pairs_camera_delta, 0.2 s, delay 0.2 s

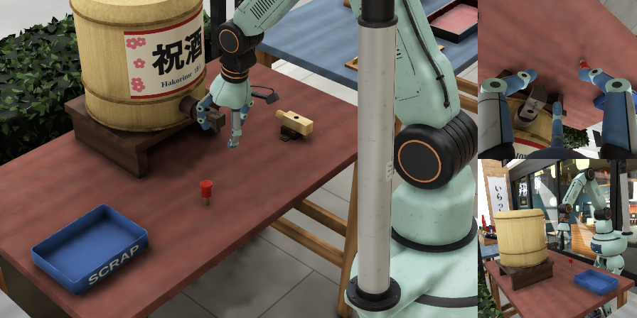R -29 -67 1574, -13 73 67, -68 43 -59, 75, tips 0 -45 146, 39 23 146, -39 23 146. Base. Camera 1048, 0 -81 -59

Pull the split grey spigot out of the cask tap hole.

position x=-36 y=-29 z=+32 rotation rx=+0.6 ry=+0.1 rz=-0.1 grip=+1 thumb thumb_x=+0 thumb_y=-1 thumb_z=+0 index index_x=+1 index_y=+1 index_z=+0 middle middle_x=-1 middle_y=+1 middle_z=+0 | base forward=+0 left=+0 turn_left=+0.0
